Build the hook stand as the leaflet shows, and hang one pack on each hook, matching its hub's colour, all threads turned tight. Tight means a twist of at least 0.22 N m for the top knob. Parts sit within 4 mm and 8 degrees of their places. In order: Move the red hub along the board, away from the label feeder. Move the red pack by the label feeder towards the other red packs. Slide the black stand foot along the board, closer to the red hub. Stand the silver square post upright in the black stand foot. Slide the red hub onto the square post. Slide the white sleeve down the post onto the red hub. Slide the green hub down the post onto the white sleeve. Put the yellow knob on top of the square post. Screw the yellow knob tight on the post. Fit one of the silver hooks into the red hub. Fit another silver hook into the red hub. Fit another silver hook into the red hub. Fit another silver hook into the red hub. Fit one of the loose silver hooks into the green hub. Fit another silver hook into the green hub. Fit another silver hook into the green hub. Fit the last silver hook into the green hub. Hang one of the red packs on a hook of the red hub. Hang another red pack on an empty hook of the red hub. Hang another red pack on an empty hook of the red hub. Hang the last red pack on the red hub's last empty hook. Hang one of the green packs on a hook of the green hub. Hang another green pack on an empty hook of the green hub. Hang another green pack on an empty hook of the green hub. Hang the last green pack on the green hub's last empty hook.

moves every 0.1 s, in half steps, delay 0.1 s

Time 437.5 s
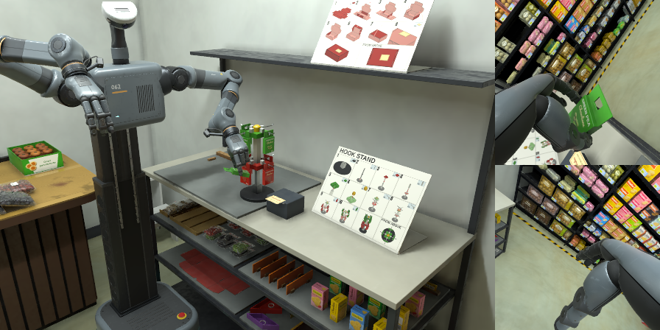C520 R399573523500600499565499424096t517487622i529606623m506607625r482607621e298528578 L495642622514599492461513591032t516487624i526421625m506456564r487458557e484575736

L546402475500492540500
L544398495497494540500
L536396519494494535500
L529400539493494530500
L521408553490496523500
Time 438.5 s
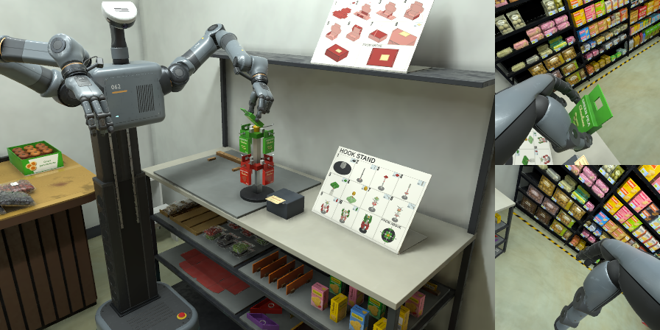C520 R398573523501600500565499424096t517487622i529606623m506607625r482607621e298527578 L508591635475594476450508586033t516487624i526421625m506455564r486458556e462526741

L506482512
hold
L501502498
hold
hold
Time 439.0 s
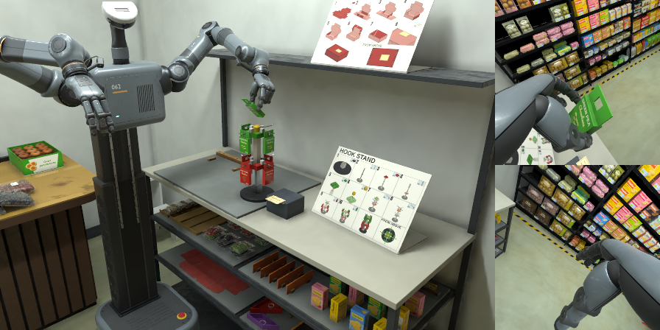C520 R399573523500600500565499424096t517487622i529606623m506607625r482607621e298527578 L510587637474593474449509585033t516487624i526421625m506455564r486458556e460525742

hold
hold
hold
hold
hold
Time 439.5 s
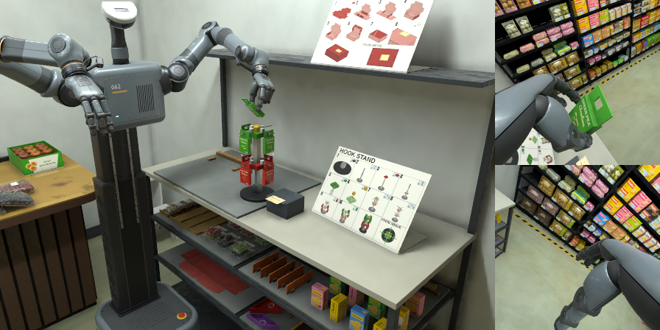C520 R399573524500600500565499424096t517487622i529606623m506607625r482607621e298527578 L509587637474593474449509585033t516487624i526421625m506455564r486458556e460525742

L497500500
hold
B503500501
Lt503489499 B512500502
B521500504
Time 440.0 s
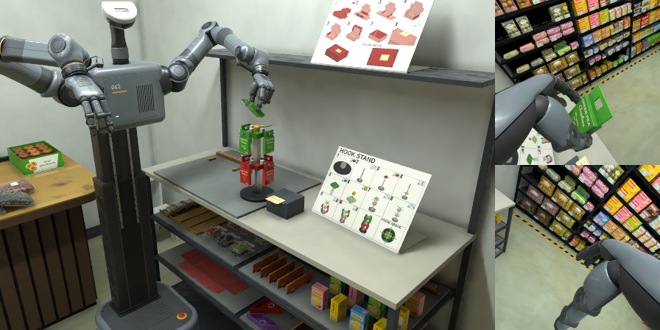C520 R399572523501600499565499424096t517487622i529606623m506607625r482607621e300527577 L509587637474593474448509585033t516487624i526421625m506455564r486458556e461525740

B523500505
B514500504
hold
hold
hold
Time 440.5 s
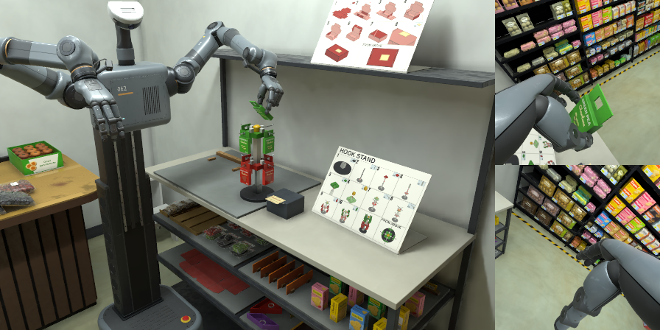C520 R408574515500600500566500425096t517487622i529606623m506607625r482607621e305527571 L517588631473593474448508585033t517487624i526421625m506455564r486458556e465525737

hold
hold
hold
hold
hold
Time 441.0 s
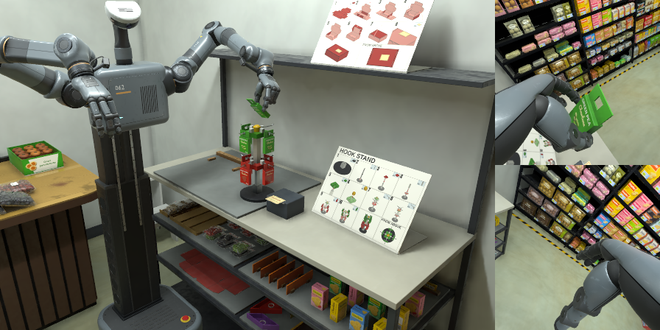C520 R406573517500600500566499425096t517487622i529606623m506607625r482607621e305528571 L515587632474593474447509585033t517487624i526421625m506455564r486458556e465525737

hold
hold
R498504503e500506500 L498504503e500506500
R502520497e500518500 L502518497e500518500
R504534495e500532500 L504534495e500532500
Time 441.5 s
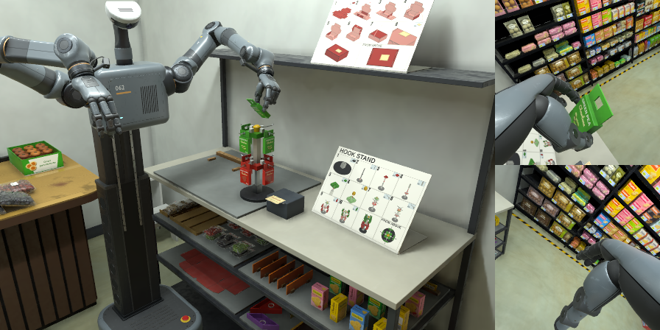C520 R405573518501600499566499425096t517487622i529606623m506607625r482607621e305529571 L514588633474593474448509585033t517487624i526421625m506455564r486458556e465527737

R502544497e500540500 L502544497e500540500
R500550500e498544499 L500550500e503544500
R498548503e498544499 L498548503e503542500
R498544503e498542499 L498542503e500540500
R500540500e500540500 L500540500t501489499e500540500
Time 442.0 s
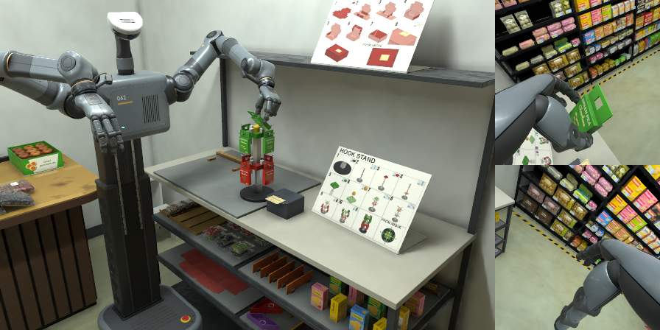C520 R406586518501600500566499425096t517487622i529606623m506607625r482607621e305540571 L515600633474593474448509585033t517487624i526421625m506455564r486458556e465538737

R501540498e500542500 L501542498e500540500
R501540498e500542500 L501542498e500540500
R500540500e500540500 L500540500e500540500
R499540502e500540500 L499538502e499540502
R499538502e500540500 L499536502e499540502
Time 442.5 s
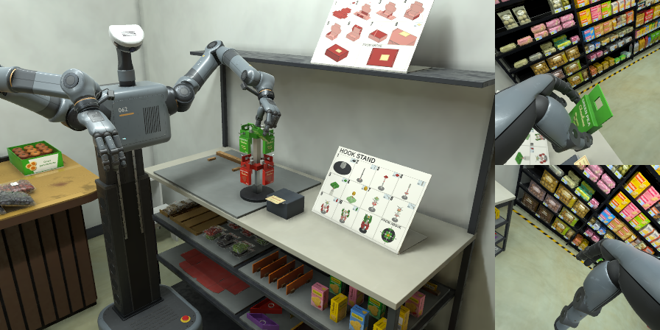C520 R406597518500600500566499425096t517487622i529606623m506607625r482607621e305552571 L515611633474593474448509585033t516487624i526421625m506455564r486458556e465549737

R499538502e500540500 L499536502e500540500
R500538500e500538500 L500538500e500538500
R500536500e500538500 L500536500e500538500
R500532500e502536501 L500532500e498538499
R500524500e502534504 L500524500e497536500
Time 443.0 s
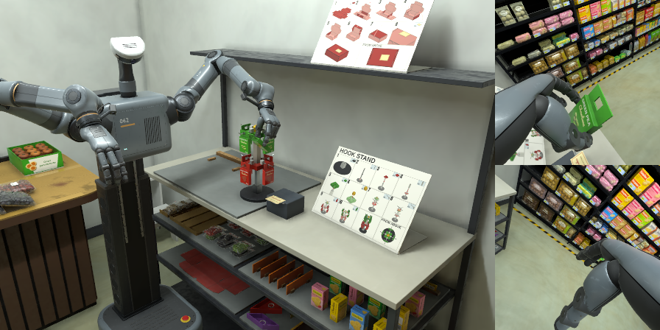C520 R406607518500600500566499425096t517487622i529606623m506607625r482607621e305562571 L515622633474593474448509585033t516487624i526421625m506455564r486458556e465560737

L500512500
R500502500
hold
hold
hold
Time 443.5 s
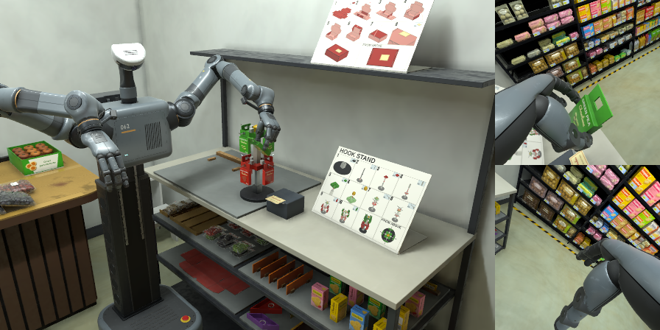C520 R406610518500600499566499425096t517487622i529606623m506607625r482607621e305564571 L515624633474593474448509585033t516487624i526421625m506455564r486458556e465562737

L521504508494486498500e491502506
L548506516485470496500e484496508
L576504519476460495500
L597504520472458494500
L606502519470458493500
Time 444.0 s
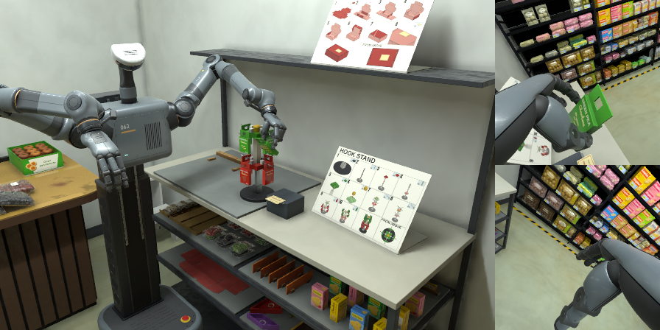C520 R406610518501600500566499425096t517487622i529606623m506607625r482607621e305564571 L527624635484589457431521569033t516487624i526421625m506455564r486458556e464562737

L608498518469460492500
L607490520468464489500
L605482526470468487500
L599474534469470485500
L595466540469474482500
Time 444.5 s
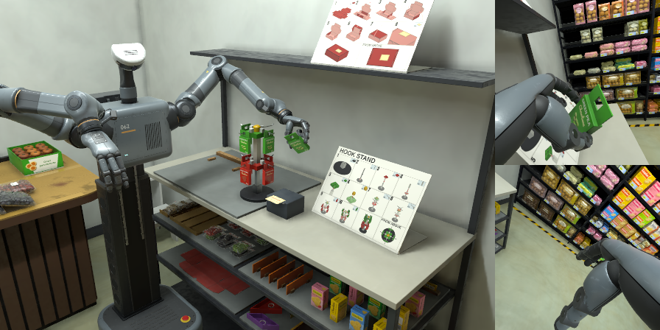C520 R406610518501600500566499425096t517487622i529606623m506607625r482607621e305564571 L557621640510573433416542534033t516487624i526421625m506455564r486458556e470565735

L589456548469478482500
L581450552472482481500
L567444560474486481500
L557438567476490482500
L543432577479496482500
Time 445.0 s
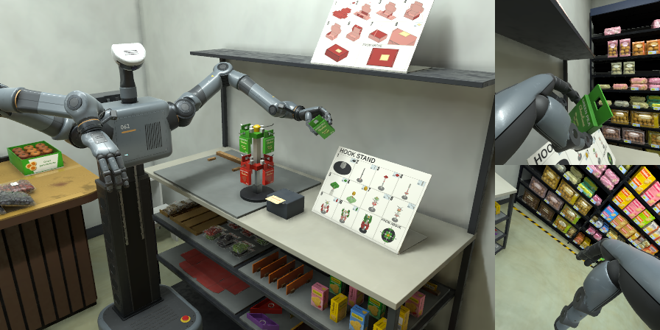C520 R406610518501600500566499425096t517487622i529606623m506607625r482607621e305564571 L579607654533550420422562507033t516487624i526421625m506455564r486458556e473571737

L529430581483502482500
L516434586485506486500
L503438590488512489500
L488444593492518494500
L474456595497522500500
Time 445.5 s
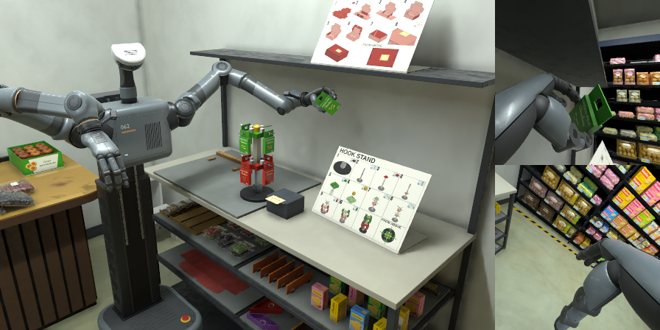C520 R406610518500600500566499425096t517487622i529606623m506607625r482607621e305564571 L584589677533534412431572502033t516487624i526421625m506455564r486458556e469568738

L458474596502528507500
L446496592505532514500
L438522581509534522500
L434542565514536528500
R500500500 L435560551515534534500
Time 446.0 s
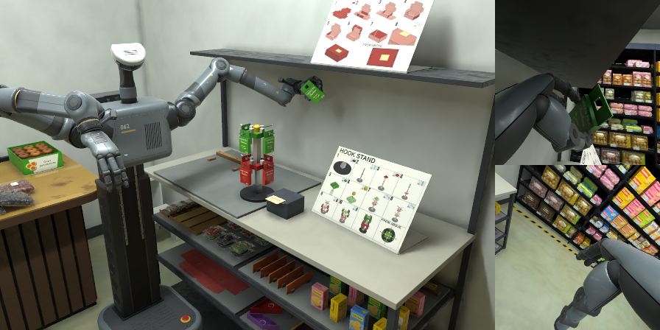C520 R406610518501600500566499425096t517487622i529606623m506607625r482607621e305564571 L569587701504541409426562525033t516487624i526421625m506455564r486458556e467565737

L436574539515532536500
L439582529517530538500
L441588519517528538500
L444594508519524539500
L446596502520524540500
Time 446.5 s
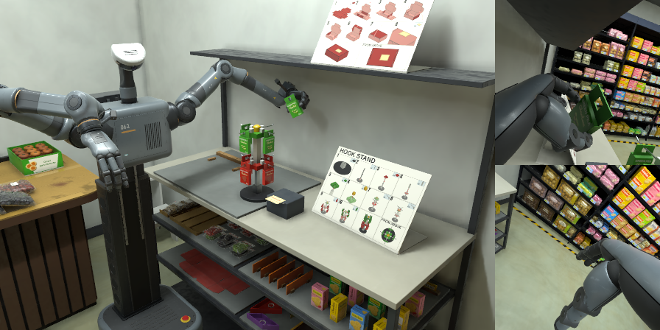C520 R406610518500600500566499425096t517487622i529606623m506607625r482607621e305564571 L551609710465549420420529553033t516487624i526421625m506455564r486458556e471568736

L448592496519522542500
L453586493519520542500
L464564491518516536500
L477538490513510527500
L489516494506506515500
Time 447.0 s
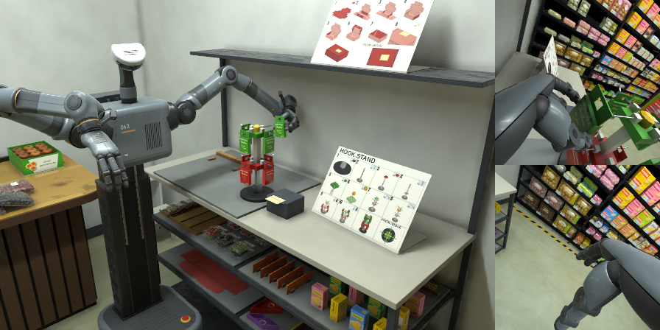C520 R406610518500600500566499425096t517487622i529606623m506607625r482607621e305564571 L538630709435542437427490568033t516487624i526421625m506455564r486458556e476573736

hold
hold
hold
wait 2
L501498496
hold
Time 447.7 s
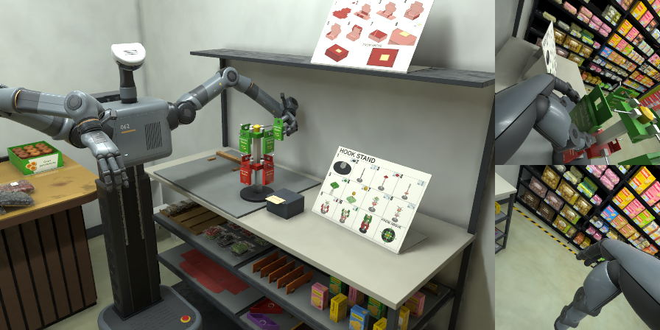C520 R406610518500600500566499425096t517487622i529606623m506607625r482607621e305564571 L537631708432541439429486569033t516487624i526421625m506455564r486458556e476574736

hold
hold
L486500492503500500500
L473500483507498498500
L465500477507498498500
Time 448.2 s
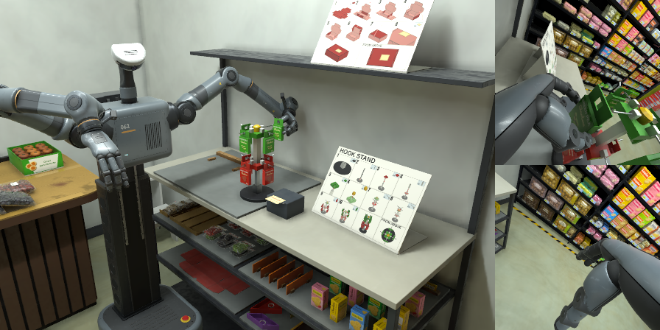C520 R406610518500600499566499425096t517487622i529606623m506607625r482607621e305564571 L535631707432542439429485569032t516487624i526421625m506455564r486458556e474570735

L465504474504500498500
L466506472
L470508473e479480502
L480510477
L485512484
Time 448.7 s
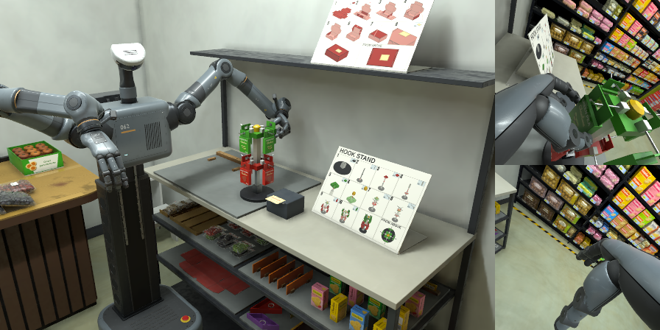C520 R406610518500600500566499425096t517487622i529606623m506607625r482607621e305564571 L527633700433544440428485568033t516487624i526421625m506455564r486458556e469564735

L492508491
hold
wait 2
Lt501495500i500506500
L500502500t501500500i500501500
L500504500t500501500i500499500
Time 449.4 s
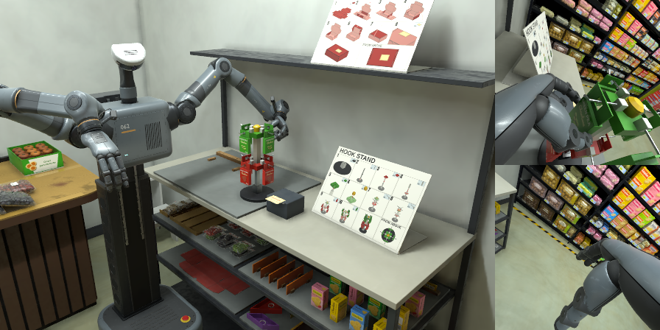C520 R406610518500600500566499425096t517487622i529606623m506607625r482607621e305564571 L525634698433544440428485568033t516487624i526421625m506455564r486458556e469563735

L500504500t500502500i500499500
Lt500502500i500498500
L503502502t500502500i500497500
L515500514t500508500i501492500m500501504r500501504
L529498529t500509500i501491500m500501507r500502506
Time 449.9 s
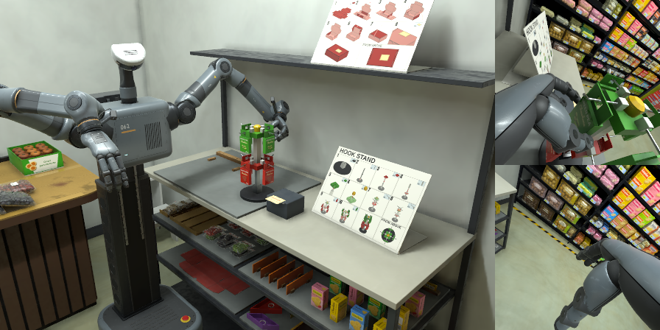C520 R406610518501600500566499425096t517487622i529606623m506607625r482607621e305564571 L526635699433544440429484568038t516490624i527417625m506455564r486458557e470565735

L541498538m500501509r500502508
L546500542m500500506
L545500541m500500504r500500504
L537500535m500500502
L520500520t501499500m500500502
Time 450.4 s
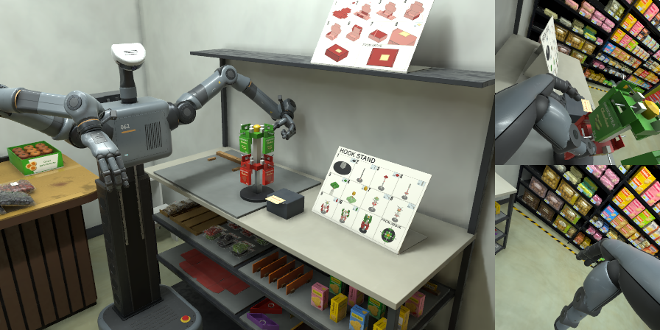C520 R406610518501600500566499425096t517487622i529606623m506607625r482607621e305564571 L537635709433544440429484568050t516499624i528409625m506457573r487460565e477575736

Lr500500501
hold
hold
hold
hold
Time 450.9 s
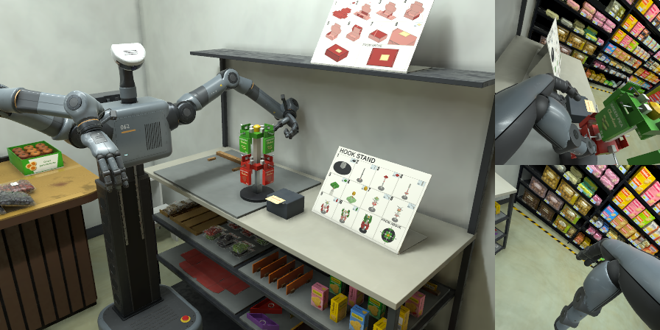C520 R406610518501600500566499425096t517487622i529606623m506607625r482607621e305564571 L538635710433544440428484568049t517498624i528409625m506457575r487460567e477576736

hold
hold
hold
hold
hold
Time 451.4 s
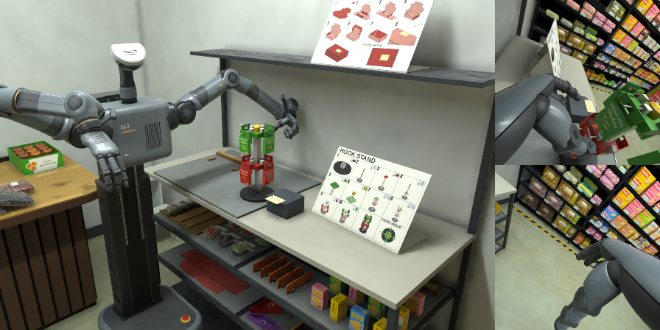C520 R406610518500600500566499425096t517487622i529606623m506607625r482607621e305564571 L538635710433544440428484568049t517498624i528409625m506457575r487460567e477576736

hold
hold
hold
hold
hold
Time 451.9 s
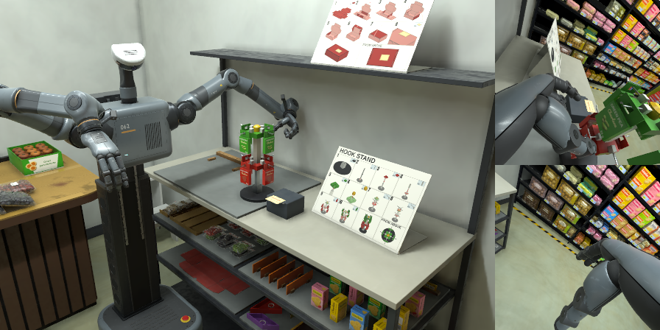C520 R406610518500600500566499425096t517487622i529606623m506607625r482607621e305564571 L539635710433544440428484568049t517498624i528409625m506457575r487460567e477576736

done
